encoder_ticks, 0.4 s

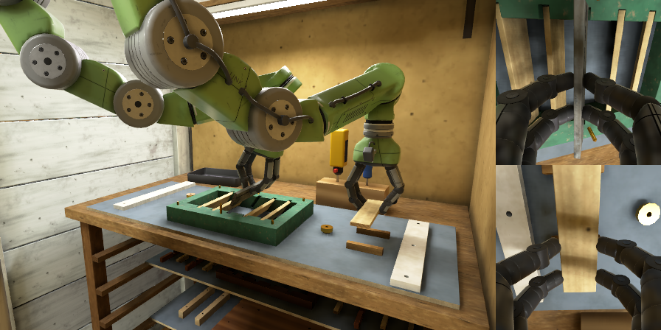R joints 17 17 27 62 129 136 14, 559 -343 83, 0 0 -100, -14 99 0, 31, tips 18 -23 146, 18 24 146, -18 24 146, -18 -23 146. L joints -40 24 27 52 102 155 69, 474 -72 97, -4 29 -96, -14 95 29, 3, tips 18 10 146, 18 -9 146, -18 -9 145, -18 10 146. Torso joints 752. Base. Camera -146 -565 310, 76 62 -20, 63 -77 -1
2239,2246,2356,2758,3519,3591,2209,31,18,-23,146,18,24,146,-18,24,146,-18,-23,146,1589,2321,2351,2645,3206,3807,2830,3,18,10,146,18,-9,146,-18,-9,145,-18,10,146,752,0,0,2048

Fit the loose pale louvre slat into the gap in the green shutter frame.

2184,2141,2497,2798,3406,3775,2133,16,18,-12,142,18,8,141,-18,8,141,-18,-7,141,1639,2190,2560,2640,3136,3847,2596,0,18,-1,141,18,5,139,-18,5,139,-18,-4,139,752,0,0,2048
